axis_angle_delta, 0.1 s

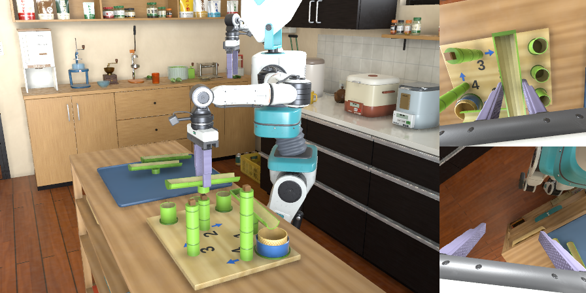R 299 -270 374, 0 0 -100, 0 100 0, 128. L 196 681 178, 0 1 -100, 63 -78 0, 43. Base. Camera -137 1858 656, 22 -93 -29, -97 -23 -1

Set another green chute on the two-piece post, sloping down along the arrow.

right position: 0.0 0.0 0.0
left position: 0.1 -0.1 -0.6; rotation: -0.81 -0.39 0.44 0.1; gripper: 3.5
base: 0.0 0.0 0.0
